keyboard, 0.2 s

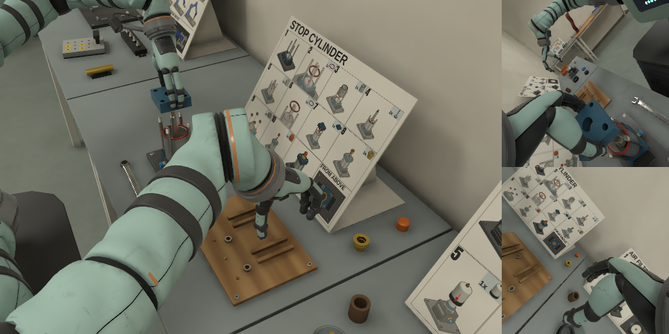R 46 472 454, 0 100 0, 85 0 53, 63, tips 13 2 104, 20 77 106, 5 77 106. L -166 491 827, 0 100 -1, -45 1 89, 60, tips 12 -4 105, 20 -76 105, 6 -76 105. Camera 687, 0 64 77, 100 0 0

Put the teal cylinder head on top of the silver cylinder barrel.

L> f8 w3 q1 x14 thumb 1 0 0
